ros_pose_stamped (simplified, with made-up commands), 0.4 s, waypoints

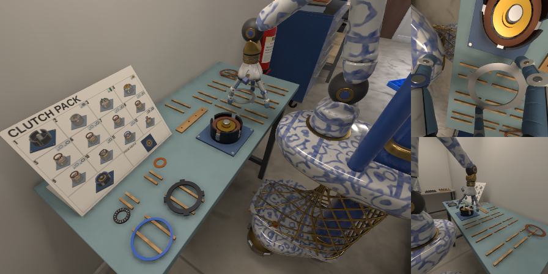R 365 82 121, -10 2 -99, 96 -24 -10, 142, tips 0 -88 143, 68 39 147, -69 38 146. Base. Camera 82 781 604, 42 -59 -69, -81 -58 0
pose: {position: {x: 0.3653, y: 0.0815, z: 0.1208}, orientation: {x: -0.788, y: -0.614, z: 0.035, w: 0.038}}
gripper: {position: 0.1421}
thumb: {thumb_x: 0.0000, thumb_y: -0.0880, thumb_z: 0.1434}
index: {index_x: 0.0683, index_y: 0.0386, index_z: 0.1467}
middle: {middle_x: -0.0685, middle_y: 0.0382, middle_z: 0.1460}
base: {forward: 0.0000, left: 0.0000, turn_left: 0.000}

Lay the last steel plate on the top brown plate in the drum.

pose: {position: {x: 0.3583, y: 0.1818, z: 0.1074}, orientation: {x: -0.733, y: -0.679, z: 0.032, w: 0.038}}
gripper: {position: 0.1320}
thumb: {thumb_x: 0.0000, thumb_y: -0.0888, thumb_z: 0.1427}
index: {index_x: 0.0503, index_y: 0.0362, index_z: 0.1507}
middle: {middle_x: -0.0501, middle_y: 0.0355, middle_z: 0.1497}
